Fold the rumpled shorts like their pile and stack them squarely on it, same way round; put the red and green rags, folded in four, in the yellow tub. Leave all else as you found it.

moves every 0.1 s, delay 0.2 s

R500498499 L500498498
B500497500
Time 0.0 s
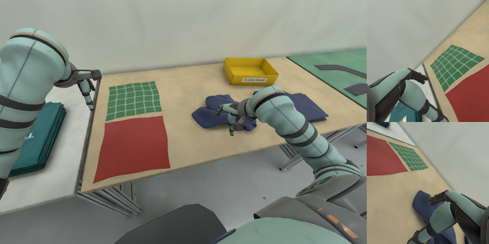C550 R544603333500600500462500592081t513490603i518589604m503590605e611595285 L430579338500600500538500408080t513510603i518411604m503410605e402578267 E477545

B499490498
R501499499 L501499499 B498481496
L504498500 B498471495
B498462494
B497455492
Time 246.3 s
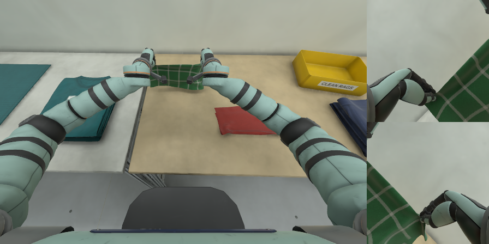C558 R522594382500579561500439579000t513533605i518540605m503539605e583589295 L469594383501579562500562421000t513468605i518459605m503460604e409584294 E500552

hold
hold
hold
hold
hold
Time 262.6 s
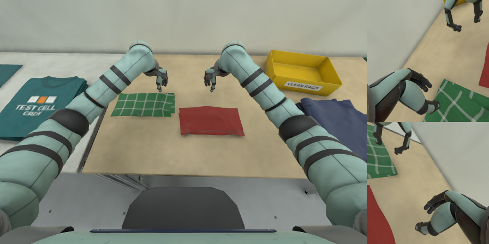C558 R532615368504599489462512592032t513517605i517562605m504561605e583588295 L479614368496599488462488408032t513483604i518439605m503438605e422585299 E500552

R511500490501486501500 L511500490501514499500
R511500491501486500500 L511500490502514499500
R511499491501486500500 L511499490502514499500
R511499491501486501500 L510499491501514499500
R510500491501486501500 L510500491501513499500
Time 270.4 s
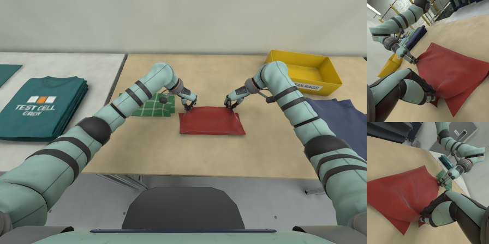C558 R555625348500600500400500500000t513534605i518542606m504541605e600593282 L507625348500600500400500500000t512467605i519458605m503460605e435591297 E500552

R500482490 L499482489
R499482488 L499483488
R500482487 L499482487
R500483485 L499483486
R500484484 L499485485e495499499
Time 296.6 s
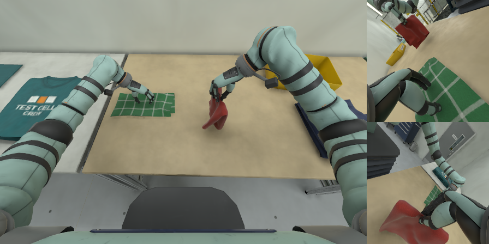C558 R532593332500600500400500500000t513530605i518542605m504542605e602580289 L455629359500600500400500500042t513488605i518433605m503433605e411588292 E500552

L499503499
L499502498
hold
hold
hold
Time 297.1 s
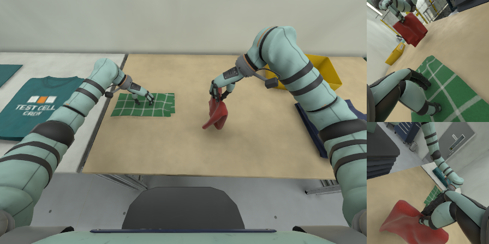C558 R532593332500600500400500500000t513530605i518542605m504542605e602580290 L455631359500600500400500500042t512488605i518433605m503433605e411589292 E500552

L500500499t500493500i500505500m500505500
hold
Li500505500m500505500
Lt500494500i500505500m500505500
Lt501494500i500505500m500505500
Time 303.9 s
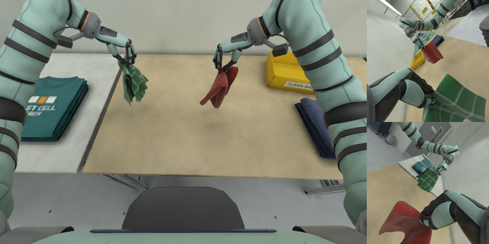C558 R532574345490599502403490524000t513530605i518541605m504543605e600571295 L456574353509600502402509483000t510471605i518462604m505459604e397565294 E500552

hold
hold
hold
hold
hold
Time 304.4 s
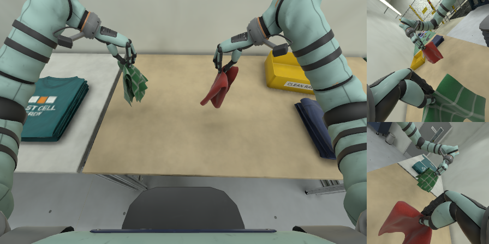C558 R532574345490599502403490524000t513530605i518541605m504543605e600571295 L456574353509600502402509483000t510471605i518462604m505459604e397565294 E500552

hold
hold
hold
hold
hold
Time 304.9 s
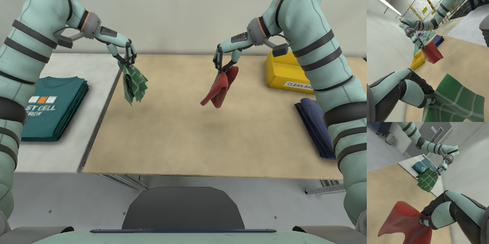C558 R532574345490599502403490523000t513530605i518541605m504543605e600571295 L456574353509600502402509483000t510471605i518462604m505459604e397565294 E500552

hold
hold
hold
hold
B498497503
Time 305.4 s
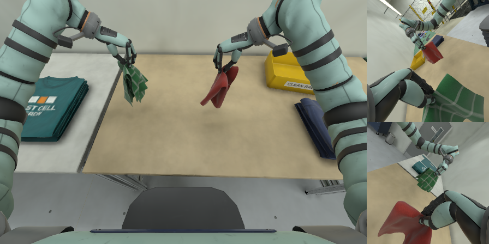C558 R532574345490599502403490523000t513530605i518541605m504543605e600571295 L456574353509600502402509483000t510471605i518462604m505459604e397565294 E500552

B496491508
B493484513
B490478518
B487472523
B485466528
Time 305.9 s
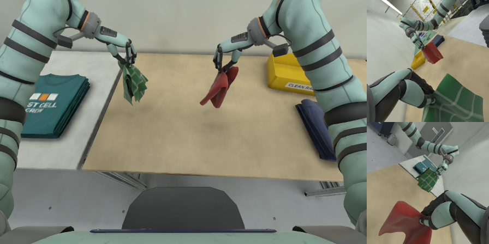C558 R532574345491600502403490524000t513530605i518542605m504543605e603571294 L457574352509600501402509483000t510471605i518462604m505459604e400565292 E500552

B483460533
B480455537
B478451540
B477447544
Li497519489 B476443547
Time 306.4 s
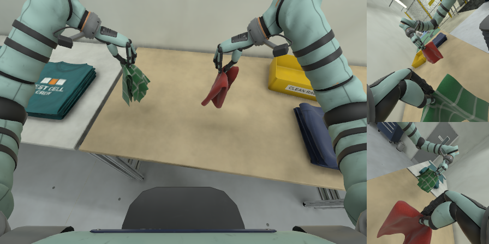C558 R532574345490600502403490524000t513530605i518542605m504542605e603571295 L457574352509600501402509483000t509470605i518462604m505458605e400565291 E500552

B475440549
B474438551
Lt508464481i497519488m500511494 B473436552
B473435553
B473435553
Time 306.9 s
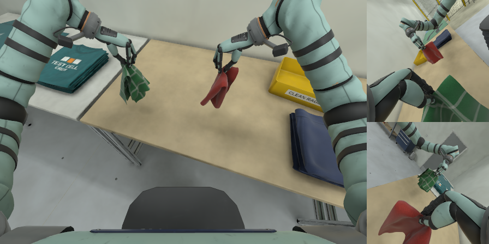C558 R532574346490600502403490524000t513530605i518542605m504542605e603571296 L457574353509600502402509483000t509470605i518462604m505458605e400565290 E500552

B473436553
B474437552
B474438550
L500499500 B475441548
B477445546
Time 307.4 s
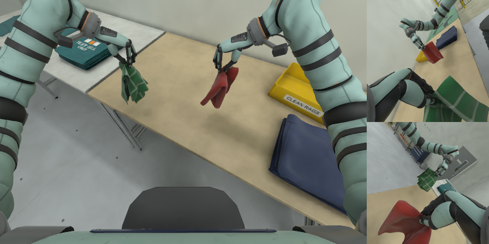C557 R532574346490600502403490524000t513530605i518542605m504542605e602571296 L456574353509600502402509483000t507470604i518463604m501458605e400565291 E500552

B478449543
B479453539
B481457535
B484463530
B486468526
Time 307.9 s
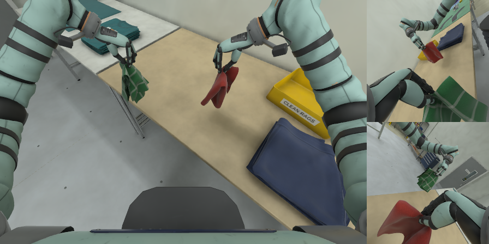C558 R532574346490599502403490524000t513530605i518542605m504542605e601571296 L456574353509600502402509483000t507470604i518463604m501458605e398565292 E500552

B488474521
B491481516
B495488511
B497494506
hold
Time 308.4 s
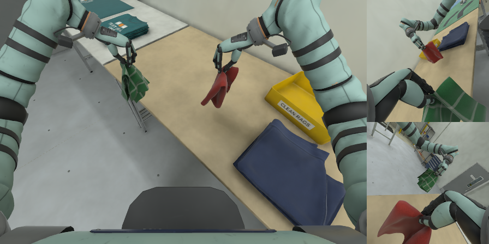C557 R531574346490599502403490524000t513530605i518542605m504542605e599571296 L456574353508600502402509483000t507470604i518463604m501458605e397565294 E500552

hold
hold
hold
hold
hold
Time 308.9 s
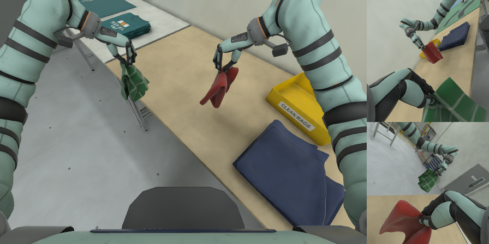C558 R532574345490600502403490524000t513530605i518542605m504542605e601571295 L456574353509600502402509483000t507470604i518463604m501458605e398565294 E500552

hold
hold
hold
E494499
E472496
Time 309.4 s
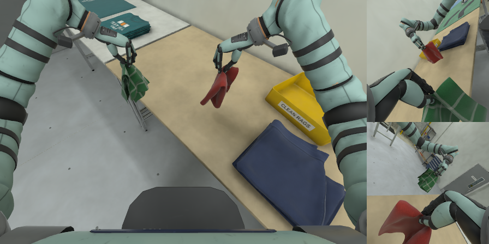C558 R532574345490599502403490524000t513530605i518542605m504542605e600571295 L456574353509600502402509483000t507470604i518463604m501458605e397565294 E500552

E439492
E407488
E386485
E382484
E395485
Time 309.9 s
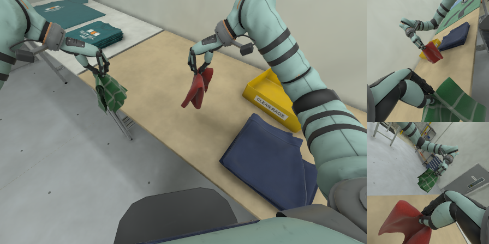C555 R499575349490599499401490496000t513530605i518542605m504542605e579571320 L425575335508600504410509457000t507470604i518463604m501458605e384566263 E484549

E424489
hold
hold
hold
hold
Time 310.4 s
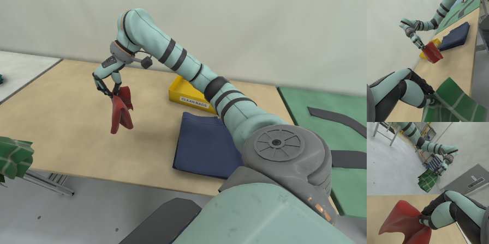C550 R448576335491599495412490453000t513530605i518542605m504542605e532573344 L387576290505600507439509422000t507470604i518463604m501458605e382567207 E458546

hold
hold
hold
hold
hold
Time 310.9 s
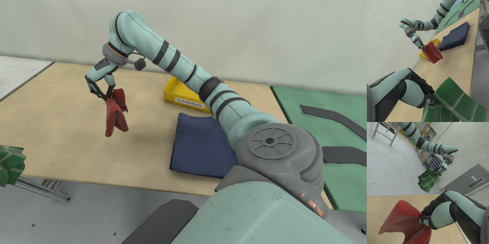C550 R446576335491599495413490452000t513530605i518542605m504542605e531573344 L386576289505600507439509421000t507470604i518463604m501458605e383567206 E457546

R505498504500501500500
R510497510500502500500
R515496515500504499500
R519495520500505499500
R522495524501506499500
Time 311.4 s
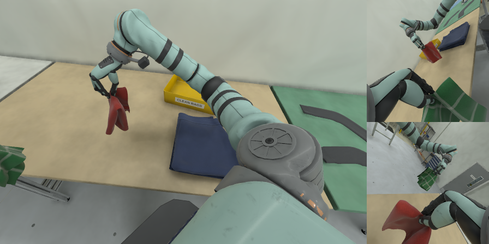C550 R450576339492600495411491455000t513530605i518542605m504542605e535572345 L386576289505600507439509421000t507470604i518463604m501458605e383567206 E457546

R525495527501507499500
R526495527500507499500
R526495526501507499500e518497500
R527496526501507498500
R527496525500507498500
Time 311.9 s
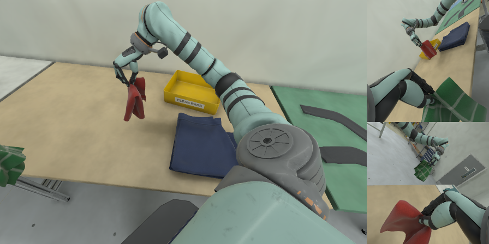C550 R463574354493600497406492467000t513530605i518542605m504542605e547569346 L386576289505600507439509421000t507470604i518463604m501458605e382567206 E457546

R527496525501507499500
R527496524501507499500
R528497524501507499500
R528497523501507498500
R528497522501507498500e513497498
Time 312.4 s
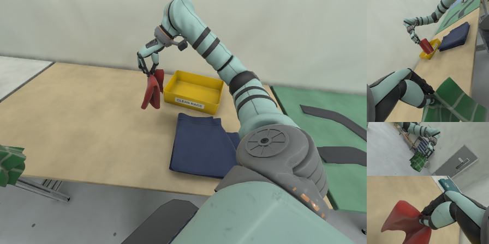C550 R478573369494600499402494480000t513530605i518542605m504542605e558566345 L386577289505600507439509421000t507470604i518463604m501458605e382567206 E457546

R528498522500507499500
R528498522500507499500
R529498521501507498500
R530498520501507498500
R530499520500508498500
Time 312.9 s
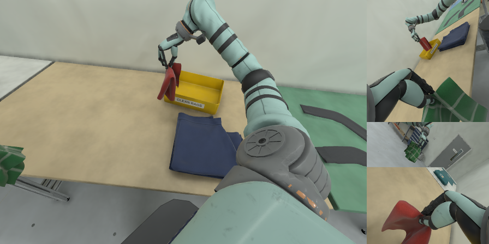C550 R494572381497600499400496493000t513530605i518542605m504542605e567563343 L386576289505600507439509421000t507470604i518463604m501458605e382567206 E457546

R530499519500508498500
R530499519500507498500
R530499519500507498500
R531500518500507497500
R532500517501507497500e504498498
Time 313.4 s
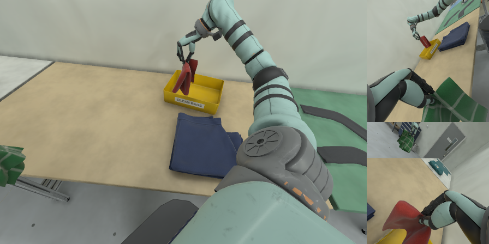C550 R511573393499600499400499507000t513530605i518542605m504542605e573559341 L386576289505600507439509421000t507470604i518463604m501458605e382567206 E457546

R532500517501508498500
R532500516500508498500
R532501516500507497500
R530501514501507498500
R526500512501506498500
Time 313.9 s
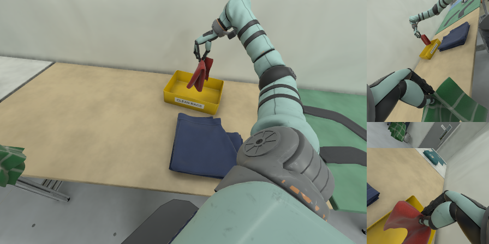C550 R529574404503600498402503521000t513530605i518541605m504542605e576557340 L386577289505600507439509421000t507470604i518463604m501458605e382567206 E457546

R521500509500504498500
R514499505500503499500
R507498501501502499500
R502498499
hold
